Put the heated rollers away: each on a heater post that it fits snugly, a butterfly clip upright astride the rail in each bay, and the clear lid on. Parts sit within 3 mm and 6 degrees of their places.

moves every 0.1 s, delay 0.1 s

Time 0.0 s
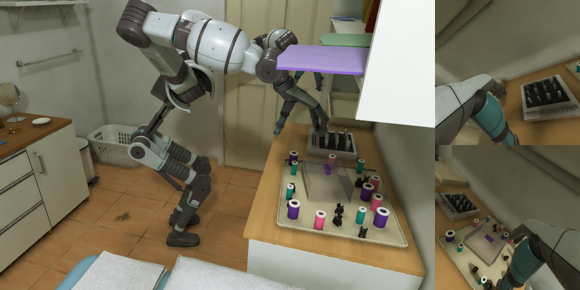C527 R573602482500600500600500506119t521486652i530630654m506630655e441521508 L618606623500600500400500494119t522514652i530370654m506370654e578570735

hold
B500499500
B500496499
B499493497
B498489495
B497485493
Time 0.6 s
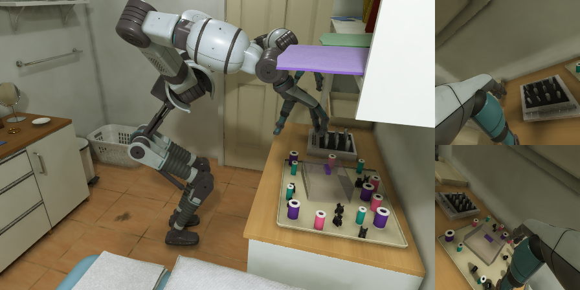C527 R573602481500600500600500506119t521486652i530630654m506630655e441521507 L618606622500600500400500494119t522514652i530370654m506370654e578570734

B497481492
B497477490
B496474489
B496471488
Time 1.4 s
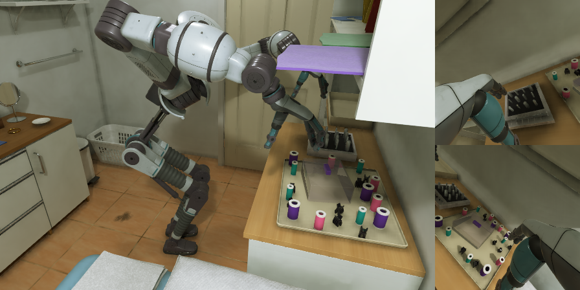C527 R559602452500600500600500500119t521486652i530630654m506630655e429521484 L613606589500600500400500500119t522514652i530370654m506370654e581570701

B494461483
B494460483
B494459483
B494458483
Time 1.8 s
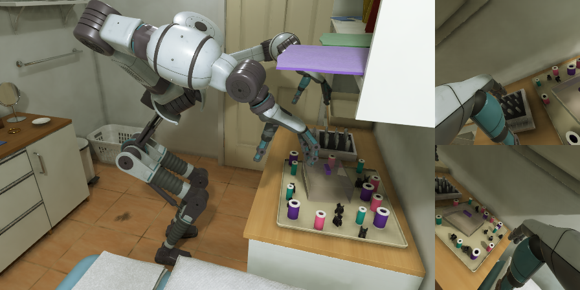C527 R550602433500600500600500495119t521486652i530630654m506630655e422521473 L609606568500600500400500505119t522514652i530370654m506370654e582570684

B494458482
B493458482
B493459483
B494460484
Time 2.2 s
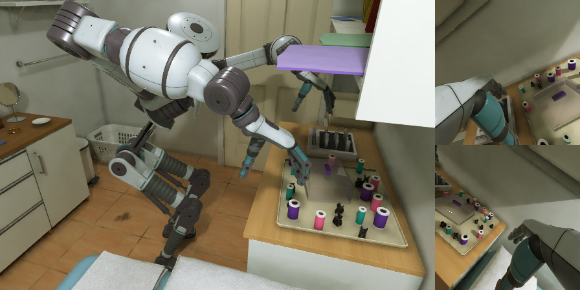C527 R536602408500600500599500490119t521486652i530630654m506630655e409521453 L603607540500600500401500510119t522514652i530370654m506370654e582570654

B494462484
B494464484
B495466485
B495468486
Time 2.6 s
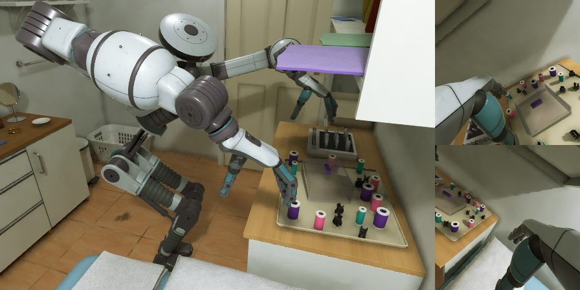C527 R525602391500600500599500486119t521486652i530630654m506630655e401521443 L597607520500600500401500514119t522514652i530370654m506370654e581570638

B496470488
B496473489
B497477490
B497480491
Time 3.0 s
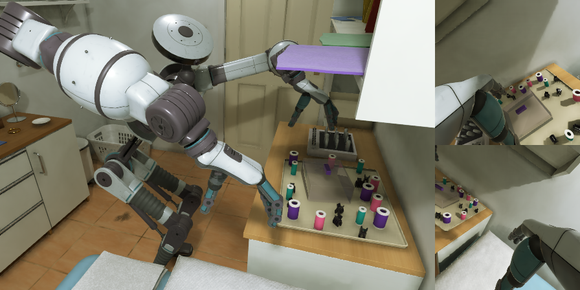C527 R514602376500600500598500482119t521486652i530630654m506630655e393521432 L591606503500600500402500517119t522514652i530370654m506370654e579570621

B498484493
B498487495
B498491497
hold
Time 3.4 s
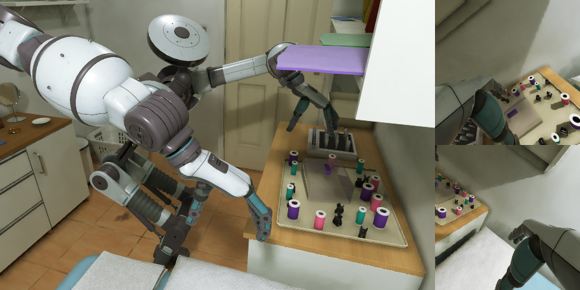C527 R508602368500600500598500480119t521486652i530630654m506630655e388521426 L588606493500600500402500520119t522514652i530370654m506370654e578570611

hold
hold
hold
hold
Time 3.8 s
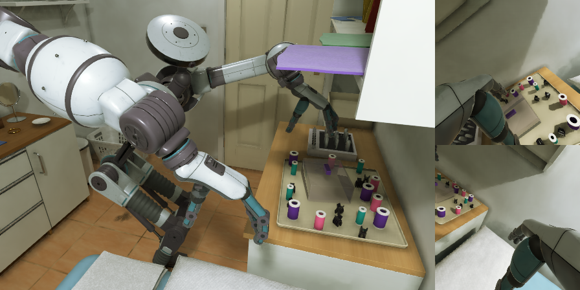C527 R507602367500600500598500480119t521486652i530630654m506630655e387521425 L587606492500600500402500520119t522514652i530370654m506370654e577570610

hold
hold
hold
hold
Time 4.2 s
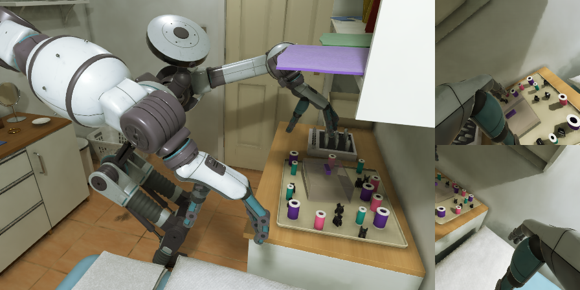C527 R507602367500600500598500480119t521486652i530630654m506630655e387521426 L587606491500600500402500520119t522514652i530370654m506370654e578570610

Lm500501500
Li498500500m500518500
Li495500500m501556481
Li493500499m502565457
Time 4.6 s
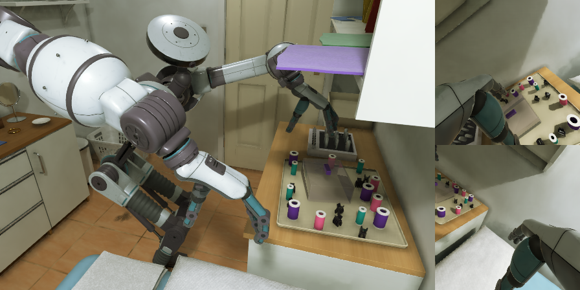C527 R507602367500600500598500480119t521486652i530630654m506630655e387521426 L587606492500600500402500520119t522514652i529370654m506375655e578570610

Li494500499m502548444
Lm502520460
hold
hold
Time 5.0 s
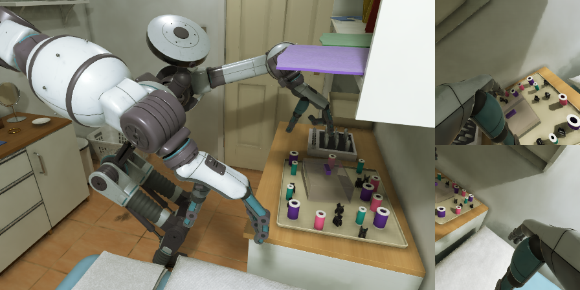C527 R507602367500600500598500480119t521486652i530630654m506630655e387521426 L587606492500600500402500520086t522514652i522371653m508444599e578570610

Lm500500498
hold
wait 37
L500505508t500497501i500510502
L501510518t500494501i500513502
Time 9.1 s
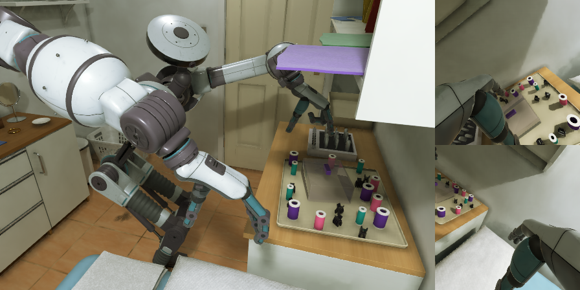C527 R507602367500600500598500480119t521486652i530630654m506630655e387521426 L587606492500600500402500520085t522514652i522371653m508446593e578570610

L502517529t500491501i500514501
L503521536t500490500i500511500e499514538
L503524540t500490500i500510500e496513542
L503524542500499500500t500490500i500510500
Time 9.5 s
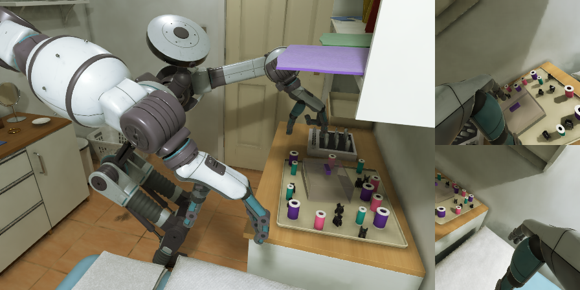C527 R507602367500600500598500480119t521486652i530630654m506630655e387521425 L588614504500600500402500520064t522502653i522389654m508446593e578574620

L503525542t500490500i500511500
L503525542t500489500i500506500
L503525542t500489500i500505500e489517543
L502525541t499500500i500501500e487515542
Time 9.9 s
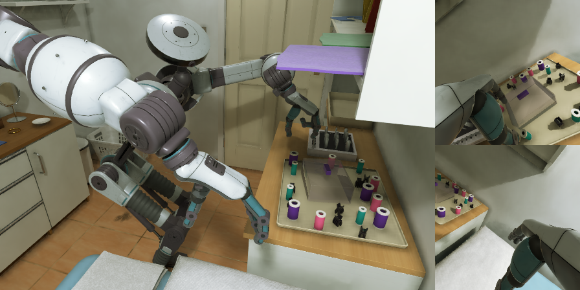C527 R507602367500600500598500480119t521486652i530630654m506630655e387521425 L589624520500600500402500519046t522489653i522400654m508446593e575581638

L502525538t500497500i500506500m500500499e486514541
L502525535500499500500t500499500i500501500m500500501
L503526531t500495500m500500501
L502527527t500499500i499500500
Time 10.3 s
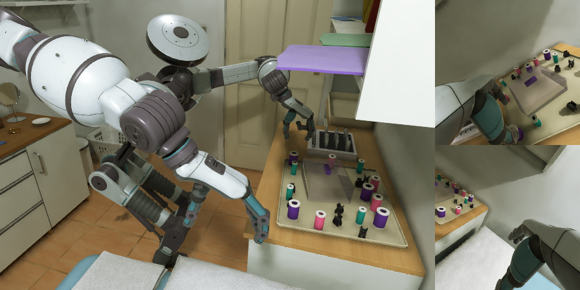C527 R507602367500600500598500480119t521486652i530630654m506630655e387521425 L590634536501600500402501518041t522486653i522404654m508446593e570587655

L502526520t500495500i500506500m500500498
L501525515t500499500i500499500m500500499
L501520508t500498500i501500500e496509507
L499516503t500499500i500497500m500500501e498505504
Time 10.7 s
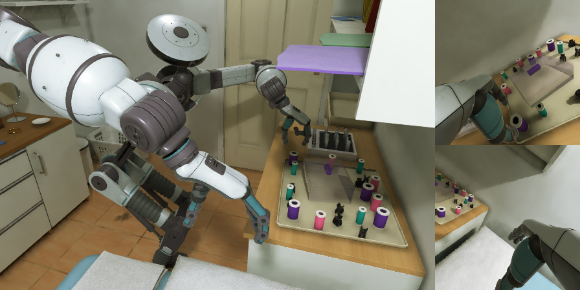C527 R507602367500600500598500480119t521486652i530630654m506630655e387521425 L590644543500600500402500518037t522482653i522405655m508446592e565594664

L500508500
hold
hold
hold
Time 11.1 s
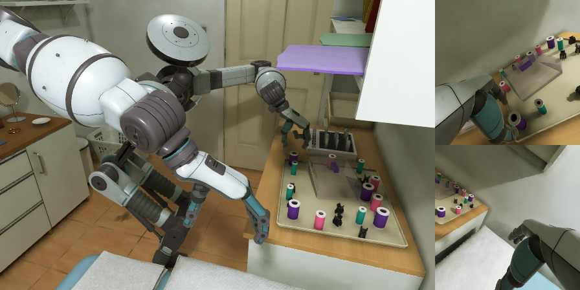C527 R507602367500600500598500480119t521486652i530630654m506630655e387521425 L590647544500600500402500518037t521482653i522403655m508446593e565596665

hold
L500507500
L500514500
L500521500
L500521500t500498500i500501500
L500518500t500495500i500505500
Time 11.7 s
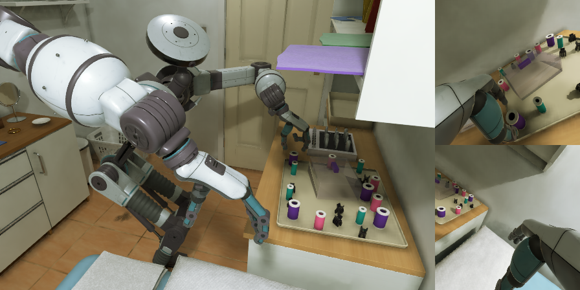C527 R507602367500600500598500480119t521486652i530630654m506630655e387521425 L590652544500600500402500518037t521482653i522403655m508446593e565598665

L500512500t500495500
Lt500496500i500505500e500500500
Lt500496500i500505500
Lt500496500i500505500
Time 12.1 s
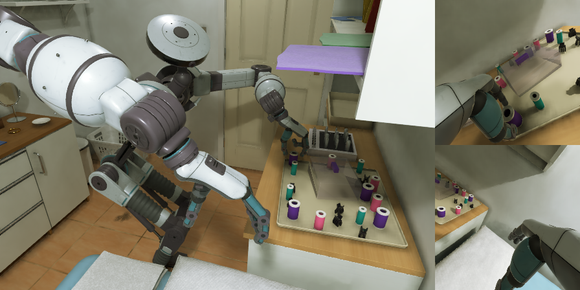C527 R507602367500600500598500480119t521486652i530630654m506630655e387521425 L590657544500600500402500518030t522477653i522408655m508446593e565601665

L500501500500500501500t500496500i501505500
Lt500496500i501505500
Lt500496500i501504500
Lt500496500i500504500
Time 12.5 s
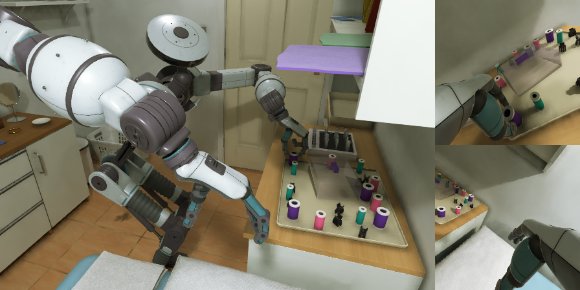C527 R507602367500600500598500480119t521486652i530630654m506630655e387521425 L590657544500600500402500518022t522472653i523414655m508446593e565601665

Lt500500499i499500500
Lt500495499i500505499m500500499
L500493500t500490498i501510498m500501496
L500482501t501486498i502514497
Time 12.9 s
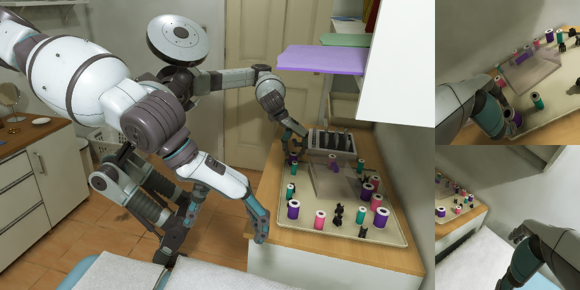C527 R507602367500600500598500480119t521486652i530630654m506630655e387521425 L590657544500600500402500518020t522471653i523415655m508446593e565601665

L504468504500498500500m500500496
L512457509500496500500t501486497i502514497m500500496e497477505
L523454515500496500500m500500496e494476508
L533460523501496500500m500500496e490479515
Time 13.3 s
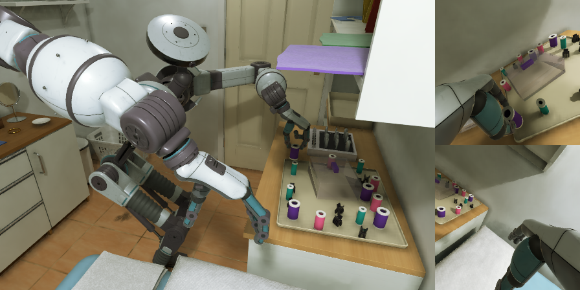C527 R507602367500600500598500480119t521486652i530630654m506630655e387521425 L592646545500600500401500516017t521469653i523417655m509446587e564596666

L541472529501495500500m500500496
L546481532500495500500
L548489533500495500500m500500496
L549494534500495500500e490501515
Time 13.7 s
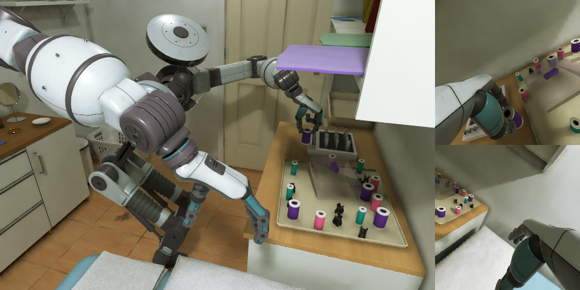C527 R507602367500600500598500480119t521486652i530630654m506630655e387521425 L610633557499600500400499509017t522469653i523416655m509446582e559590673

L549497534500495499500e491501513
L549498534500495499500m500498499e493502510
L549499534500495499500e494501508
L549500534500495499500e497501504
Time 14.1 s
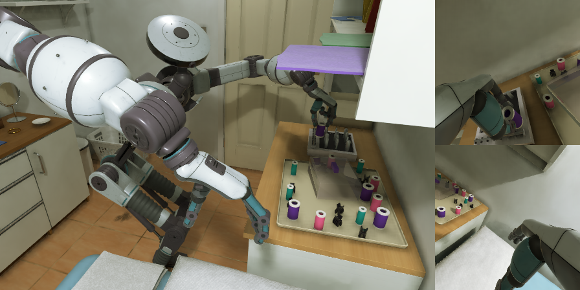C527 R507602367500600500598500480119t521486652i530630654m506630655e387521426 L630631571499600500400499502018t522469653i523416655m509445579e556591677

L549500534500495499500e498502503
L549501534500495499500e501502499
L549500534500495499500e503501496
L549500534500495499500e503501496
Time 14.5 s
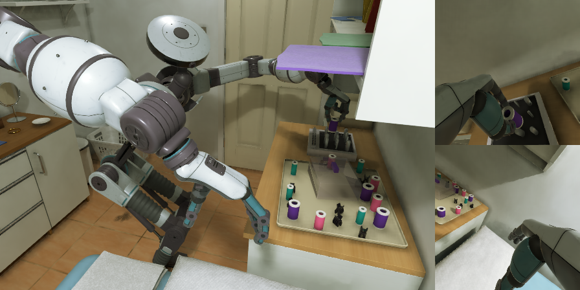C527 R507602367500600500598500480119t521486652i530630654m506630655e387521426 L650632585499600500400499495018t522469653i523416655m509444579e557591677

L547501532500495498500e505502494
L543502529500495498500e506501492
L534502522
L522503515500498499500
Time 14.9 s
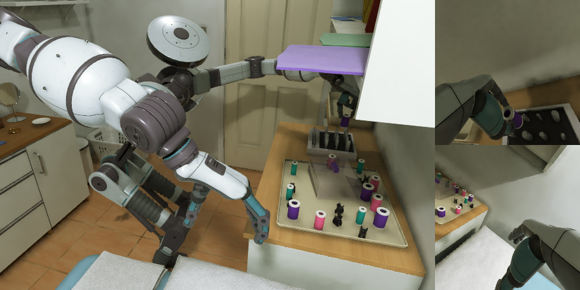C527 R507602367500600500598500480119t521486652i530630654m506630655e387521426 L666632597499600499401499489018t522469653i523416655m509444579e558592675

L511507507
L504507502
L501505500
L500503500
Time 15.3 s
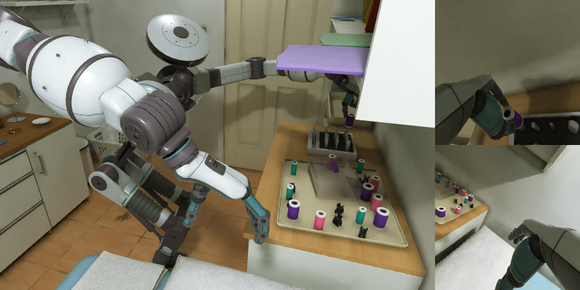C527 R507602367500600500598500480119t521486652i530630654m506630655e387521425 L672634601499600499401499487018t522469653i523416655m509444579e559593673

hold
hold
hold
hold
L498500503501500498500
